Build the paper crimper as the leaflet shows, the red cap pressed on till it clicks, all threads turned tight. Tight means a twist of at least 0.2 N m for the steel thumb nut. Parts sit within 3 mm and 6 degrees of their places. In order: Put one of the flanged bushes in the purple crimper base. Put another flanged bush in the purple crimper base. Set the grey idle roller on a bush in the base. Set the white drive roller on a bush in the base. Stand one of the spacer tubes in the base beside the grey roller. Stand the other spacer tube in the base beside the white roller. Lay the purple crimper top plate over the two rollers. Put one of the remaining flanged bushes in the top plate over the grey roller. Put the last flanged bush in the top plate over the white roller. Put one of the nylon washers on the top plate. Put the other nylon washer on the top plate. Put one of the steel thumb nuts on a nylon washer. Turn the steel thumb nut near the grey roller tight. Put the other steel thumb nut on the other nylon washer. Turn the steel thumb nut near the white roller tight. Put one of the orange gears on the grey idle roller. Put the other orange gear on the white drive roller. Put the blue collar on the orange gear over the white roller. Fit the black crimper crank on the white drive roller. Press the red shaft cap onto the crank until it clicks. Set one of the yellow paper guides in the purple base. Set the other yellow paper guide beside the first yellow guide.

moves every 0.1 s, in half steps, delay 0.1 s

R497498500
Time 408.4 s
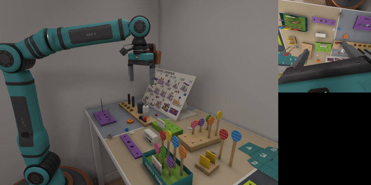C518 R501547425500600500425500566110

E497510
E490535
E483564
E478582
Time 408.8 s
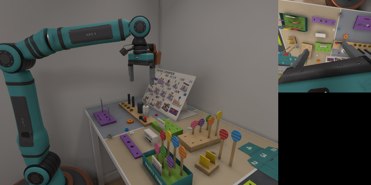C518 R502547426500600500425500566110

E479578
E485553
hold
hold
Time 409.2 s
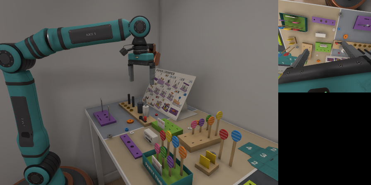C518 R502547425500600500425500566110

hold
hold
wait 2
B500499500
B497492500
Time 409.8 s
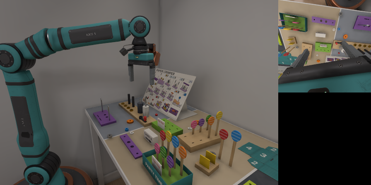C518 R502547425500600500425500566110

B492479500
B487464500
B483453500
B481447501
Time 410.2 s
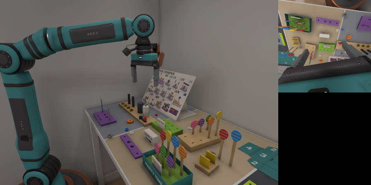C518 R508547413500600500425500566110

B481446501
B483451500
B486460500
B490473500
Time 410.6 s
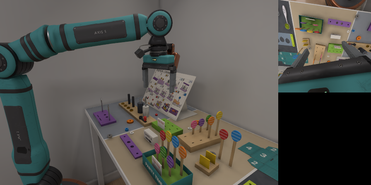C518 R519547394500600500425500566110

B495487500
hold
hold
hold
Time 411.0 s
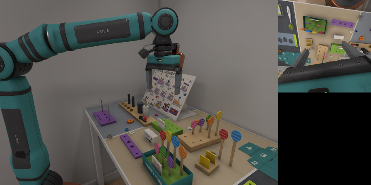C518 R520547391500600500425500566110

hold
hold
hold
hold
R494492511500498500500
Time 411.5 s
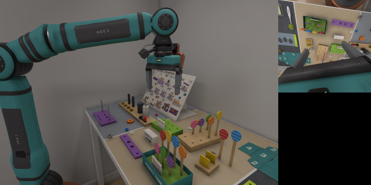C518 R521547391500600500425500566110

R487488525500494500500
R477486550500488500500
R469488571500482500460
R460490596500474500460
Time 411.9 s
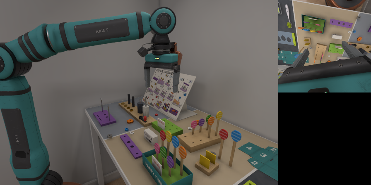C518 R519545396500600500422500563109

R454494613500468500460
R449496624500462500460
R446498629502458499465
R447498628502454499500
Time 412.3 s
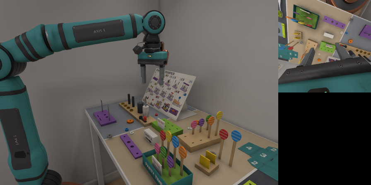C518 R511545417500600499411501545047

R449498626503454501500
R450498623503454501500
R453498620501454502500
R453498617500452500500
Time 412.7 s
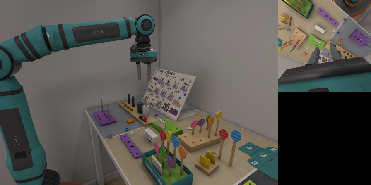C518 R503545437500600499402500520035

R454498614502452500500
R455498611502452500500
R457498607502454502500
R458498608502454502500
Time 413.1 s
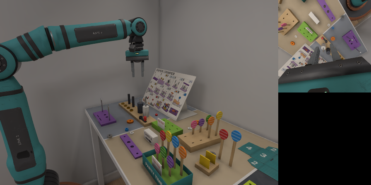C518 R497545453501600499400501496035

R458500607502454500500
R458500605502452500500
R457504603500452500500
R457506604500454500500
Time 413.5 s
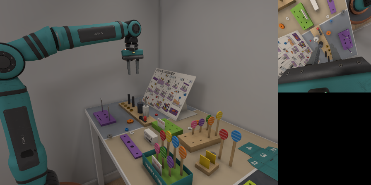C518 R489545473500600500406500467035

R458510606502454501500
R457514606502454501500
R458518604502452501500
R458524605502454501500
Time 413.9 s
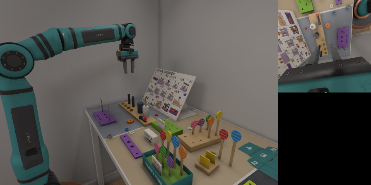C518 R483547490501600500418500443035

R459528605502454501500
R459534600502456501500
R462540595500456500500
R463546588500460500500
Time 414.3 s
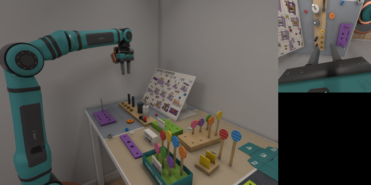C518 R477552506500600500433500426035

R465552585500462500500
R467558580501464502500
R468564575501464502500
R473572568501466502500
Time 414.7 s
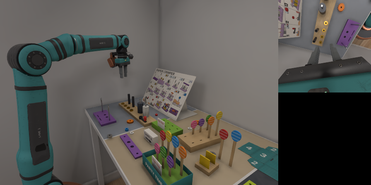C518 R472561520500600499451500413035

R474576562502466499500
R477584555502468499500
R481588547502470499500
R485594540500474500500
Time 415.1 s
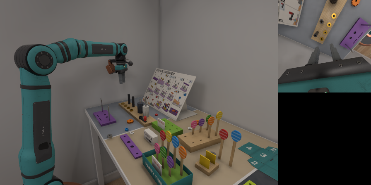C518 R467576531501600500470500405035

R485600534501476502500
R489606528
R491606521
R492602512502496500500
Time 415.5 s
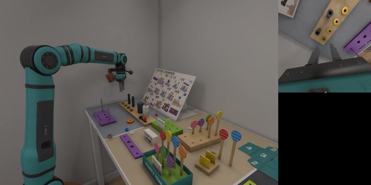C518 R465591536500600500480500402035

R495592507
R496572503
R498550500500500500500
R500526498
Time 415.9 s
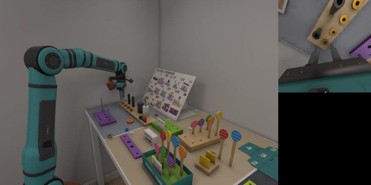C518 R465607538500600500481500402035

R500510498
hold
hold
hold
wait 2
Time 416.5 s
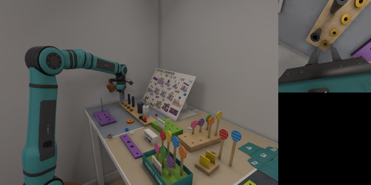C518 R465609538500600500481500402035

R500496498
R499494496
hold
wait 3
R501508496
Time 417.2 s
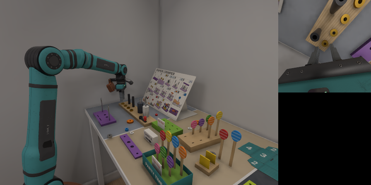C518 R465608538500600500481500402035

R503518495
R503530495
R501536496
R501532496
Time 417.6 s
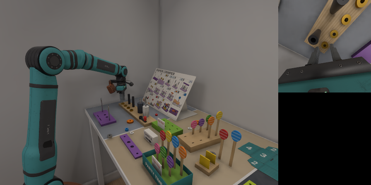C518 R465612537500600500481500402035

R499524496
R500514498
hold
hold
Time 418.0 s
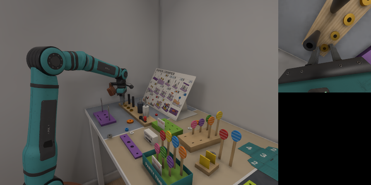C518 R465616537500600500481500402035

R500498498500500500483
hold
hold
hold
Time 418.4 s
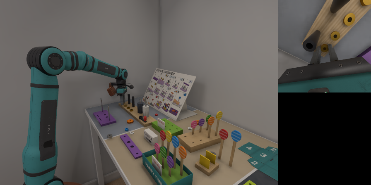C518 R465616537500600500481500402025

hold
R500498498500500500493
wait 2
R500484498
R500470498
R500450492502504500500
R499438484502510500500
R497434472500532500500
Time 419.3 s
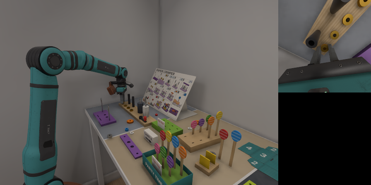C518 R465612537500600500480500402025

R492434463500556500500
R487444458500578500500
R480454456500588500500
R473464460500594500500
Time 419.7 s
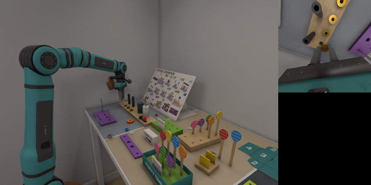C518 R464603532500600500456500410025

R470472462500594500500
R467478465500594500500
R466482466500594500500
R468486465500594500500
